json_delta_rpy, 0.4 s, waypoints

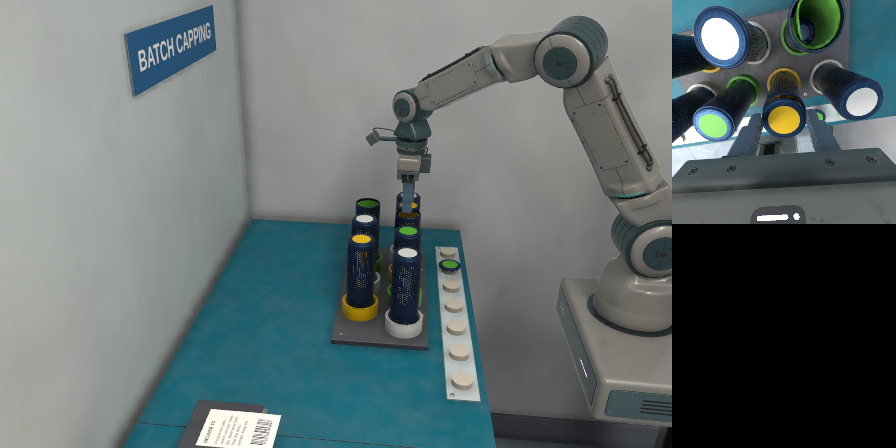R 509 -205 216, -1 0 -100, -6 -100 0, 53. Base. Camera 500 1059 756, 12 -89 -43, -99 -14 0

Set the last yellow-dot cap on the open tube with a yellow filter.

{"arm": {"position": {"x": 0.6, "y": -0.1, "z": -14.5}, "grip": 0.60}, "base": {"forward": 0.2, "left": 0.0, "turn_left": 0.0}}
